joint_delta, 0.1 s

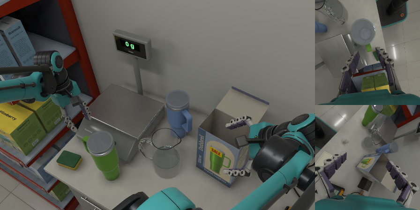R joints 16 29 120 39 95 48, 590 -173 397, 9 62 -78, 87 34 37, 116. L joints 22 25 128 7 93 63, 505 334 321, -1 -13 -99, -100 9 -1, 53. Torso joints 408. Camera 134 -275 1073, 55 40 -73, 52 -85 -7

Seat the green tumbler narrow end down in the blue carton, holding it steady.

R500500501500500500500 L507542555502498541500
